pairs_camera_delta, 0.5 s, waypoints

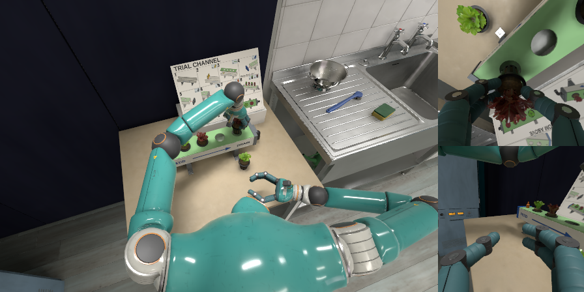R 131 153 845, -97 -13 19, 20 -87 45, 34, tips 0 -26 145, 12 25 146, -12 25 147. L 80 -104 982, 12 36 92, -90 -36 25, 29, tips 0 23 145, 12 -22 146, -12 -23 147. Base. Camera 933, -2 -59 -81

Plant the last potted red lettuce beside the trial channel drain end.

R: position x=+0 y=+0 z=+0 grip=-1 thumb thumb_x=+0 thumb_y=+0 thumb_z=-1 index index_x=+0 index_y=-1 index_z=+0 middle middle_x=+0 middle_y=+0 middle_z=+0 | L: position x=+0 y=+25 z=+33 rotation rx=-0.1 ry=-0.9 rz=+0.6 grip=-15 thumb thumb_x=+0 thumb_y=-3 thumb_z=+0 index index_x=+0 index_y=+2 index_z=-1 middle middle_x=+0 middle_y=+4 middle_z=+0 | base forward=+0 left=+0 turn_left=+0.0
